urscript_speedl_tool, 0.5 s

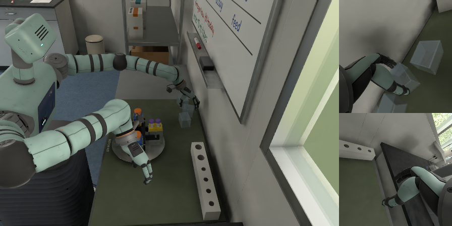R -65 602 471, 0 100 0, 63 0 -78, 60, tips 12 3 105, 17 75 105, 3 75 105. L 131 735 1019, 0 100 0, -97 0 25, 71, tips 12 1 104, 18 -82 106, 3 -82 105. Base. Camera 801, 2 61 79, 100 -4 0

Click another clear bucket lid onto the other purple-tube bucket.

speedl(in_tool([0.000, 0.000, 0.000, 0.00, 0.00, 0.00]), a=5) # right
rq_move(67) # right
set_thumb([0.000, 0.000, 0.000]) # right
set_index([0.000, 0.000, 0.000]) # right
set_middle([0.000, 0.000, 0.000]) # right
speedl(in_tool([0.000, 0.000, 0.016, 0.00, 0.00, 0.00]), a=5) # left
rq_move(103) # left
set_thumb([0.001, -0.019, 0.000]) # left
set_index([0.000, 0.010, 0.000]) # left
set_middle([0.000, 0.009, 0.000]) # left
set_base([0.000, 0.000, 0.000])
